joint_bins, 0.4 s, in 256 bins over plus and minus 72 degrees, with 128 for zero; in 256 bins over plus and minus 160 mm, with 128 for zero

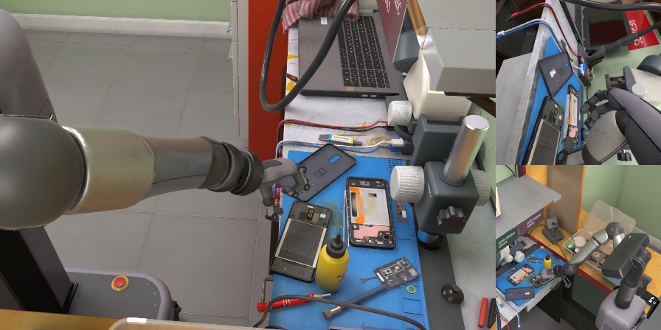R joints 124 31 39 121 20 35 -102, 515 -22 68, 45 -13 -88, 59 78 19, 27, tips 13 12 90, 13 66 91, 5 37 62, -8 34 56. Torso joints 663. Camera 487 -531 654, -6 71 -70, 100 9 0

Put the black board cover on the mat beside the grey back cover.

130 115 121 113 125 102 116 84 128 128 128 128 128 128 128 128 128 128 128 128 128
